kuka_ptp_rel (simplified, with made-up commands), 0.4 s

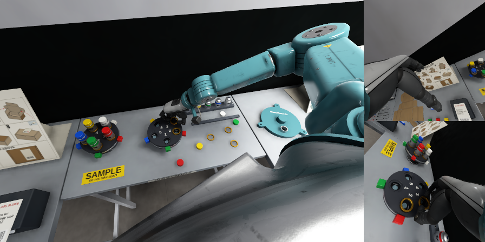R joints 90 59 -116 118 48 -33 40, 426 -192 95, 0 0 -100, 76 65 0, 18, tips 17 24 107, 17 69 108, 6 45 63. L joints 108 58 -50 97 80 -112 33, 446 351 528, 0 0 -100, -100 0 0, 96, tips 15 12 123, 21 -106 124, 4 -106 125. Torso joints 390. Base. Head -31 54. Camera 106 -38 587, 50 -31 -81, -52 -85 0

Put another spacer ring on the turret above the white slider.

R: PTP_REL {A1 -1.37, A2 -3.83, A3 0.53, A4 -5.17, A5 1.29, A6 1.62, A7 -0.78}
R: GRIP(2.9)
R: SET_thumb({thumb_x 0.1, thumb_y 1.4, thumb_z -0.3})
R: SET_index({index_x 0.6, index_y -2.8, index_z -1.7})
R: SET_middle({middle_x 0.0, middle_y 0.2, middle_z -1.4})
L: PTP_REL {A1 -0.05, A2 0.01, A3 -0.02, A4 -0.10, A5 -0.04, A6 0.07, A7 -0.10}
